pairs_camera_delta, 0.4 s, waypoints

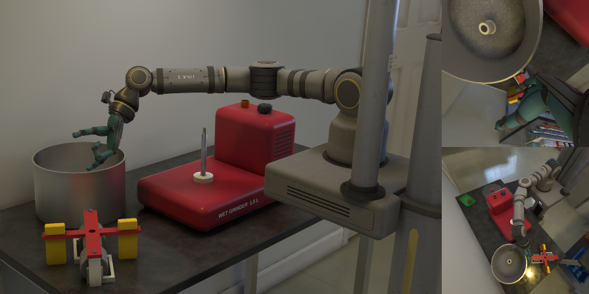R -320 10 1522, -80 38 -48, 34 93 17, 48, tips 13 -2 105, 12 81 105, 5 36 62. Base. Camera 731, 4 -94 -33

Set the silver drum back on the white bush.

position x=-1 y=+1 z=+0 rotation rx=-0.2 ry=+0.0 rz=+0.4 grip=-3 thumb thumb_x=+15 thumb_y=+11 thumb_z=+0 index index_x=+2 index_y=+7 index_z=-2 middle middle_x=-1 middle_y=+1 middle_z=+8 | base forward=+0 left=+0 turn_left=+0.0
